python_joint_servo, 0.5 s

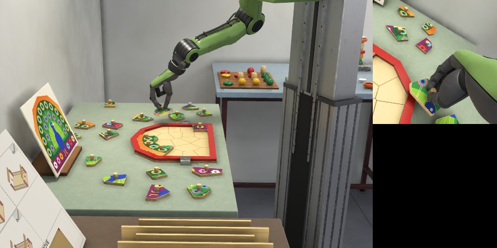R joints -29 31 108 -57 61, 301 -357 856, -6 7 -100, 77 -63 -9, 5, tips 15 37 124, 24 57 125, 6 57 125, -10 43 57. Torso joints 875. Base. Camera 972 1231 1404, -41 -85 -34, -90 43 1
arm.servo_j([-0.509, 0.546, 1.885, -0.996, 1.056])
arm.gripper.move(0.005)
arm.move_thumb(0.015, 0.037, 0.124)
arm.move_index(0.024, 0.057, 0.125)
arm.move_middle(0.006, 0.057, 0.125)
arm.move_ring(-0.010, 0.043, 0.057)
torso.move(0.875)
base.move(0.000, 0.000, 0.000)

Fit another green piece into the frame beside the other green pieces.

arm.servo_j([-0.508, 0.544, 1.886, -0.998, 1.055])
arm.gripper.move(0.000)
arm.move_thumb(0.015, 0.043, 0.122)
arm.move_index(0.023, 0.053, 0.124)
arm.move_middle(0.006, 0.054, 0.124)
base.move(0.000, 0.000, 0.266)
